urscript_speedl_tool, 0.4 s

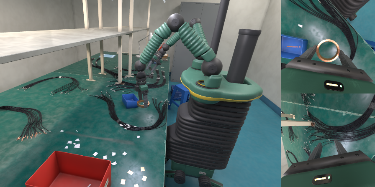R 113 429 1535, -51 86 -5, 81 50 30, 50. L 46 509 981, 13 99 4, 35 -1 -94, 87. Base. Camera 1362, 2 41 91, 100 -6 0

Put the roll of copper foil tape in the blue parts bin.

speedl(in_tool([-0.002, -0.002, 0.000, 0.00, 0.01, 0.00]), a=5) # right
rq_move(139) # right
speedl(in_tool([-0.001, 0.002, 0.000, 0.01, 0.00, 0.00]), a=5) # left
rq_move(63) # left
set_base([0.000, 0.002, 0.000])
